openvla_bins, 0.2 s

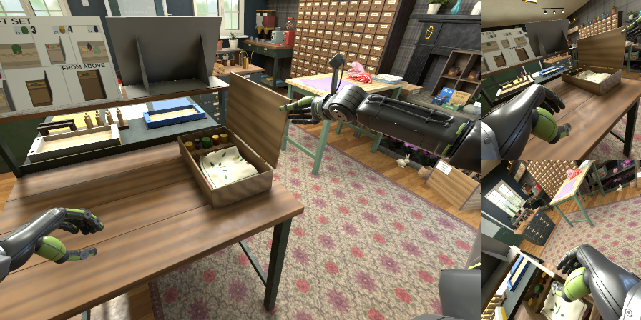R 145 -161 690, -80 -2 60, 59 -17 79, 26, tips 15 26 124, 21 68 125, 4 67 125, -12 68 122, -27 69 110. L -292 156 437, 39 47 79, 16 81 -57, 31, tips 15 -24 124, 21 -69 125, 4 -70 125, -12 -70 121, -27 -72 109. Base. Head -28 34. Camera 550, 1 -83 -56

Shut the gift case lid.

127 128 127 130 129 126 53 128 133 127 128 126 127 128 127 128 128 125 128 128 126 128 128 128 128 128 128 128 81 128 128 128 128 128 128 128 128 128 128 128 128 128 128 128 128 128 128 128 128
